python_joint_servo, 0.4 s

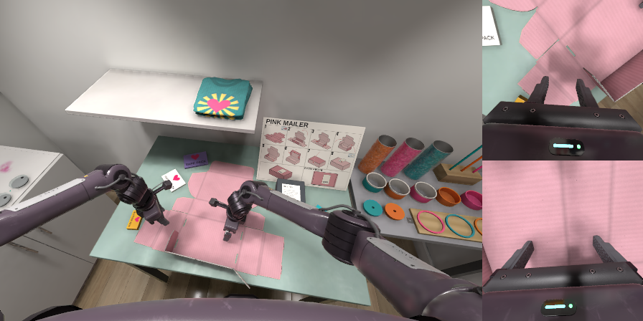R joints 41 3 -77 49 -49 -31 35, 441 56 16, 4 20 -98, 98 -20 0, 110. L joints 41 56 -71 83 -59 -14 48, 437 305 95, 4 -14 -99, -85 -53 4, 50. Torso joints 930. Base. Camera 126 2 835, 62 1 -78, 2 -100 0
right.servo_j([0.719, 0.046, -1.343, 0.852, -0.858, -0.536, 0.612])
right.gripper.move(0.110)
left.servo_j([0.724, 0.982, -1.236, 1.449, -1.024, -0.252, 0.830])
left.gripper.move(0.050)
torso.move(0.930)
base.move(0.000, 0.000, 0.000)

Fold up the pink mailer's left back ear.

right.servo_j([0.708, 0.029, -1.359, 0.802, -0.822, -0.509, 0.578])
left.servo_j([0.737, 0.871, -1.184, 1.289, -1.042, -0.279, 1.043])
torso.move(0.928)
